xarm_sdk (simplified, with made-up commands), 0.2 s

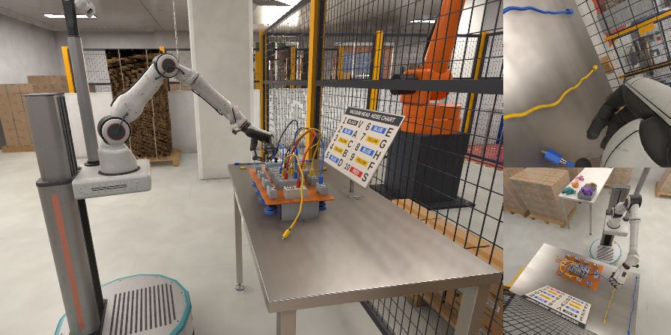R 764 24 962, 1 -48 -88, 100 -4 3, 17, tips 24 40 155, 24 94 157, 9 62 105, -14 57 94, -30 55 84. Base. Camera 205 -1385 1368, 31 91 -28, 95 -32 -1
arm.set_servo_cartesian([763.6, 24.1, 962.5, 178.0, 28.3, 87.0])
arm.set_gripper_position(103)
arm.move_thumb(24.1, 40.0, 155.0)
arm.move_index(24.1, 93.6, 156.7)
arm.move_middle(9.3, 62.0, 104.7)
arm.move_ring(-14.1, 57.1, 93.5)
arm.move_little(-30.1, 55.1, 84.3)
base.move(0.0, 0.0, 0.0)

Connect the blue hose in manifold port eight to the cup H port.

arm.set_servo_cartesian([764.8, 22.5, 957.1, 179.2, 26.4, 85.5])
arm.set_gripper_position(105)
arm.move_thumb(24.0, 40.0, 155.0)
arm.move_index(24.0, 93.9, 156.0)
arm.move_middle(9.2, 62.4, 104.1)
arm.move_ring(-14.2, 57.5, 92.9)
arm.move_little(-30.2, 55.5, 83.9)
base.move(0.0, 0.1, 0.0)
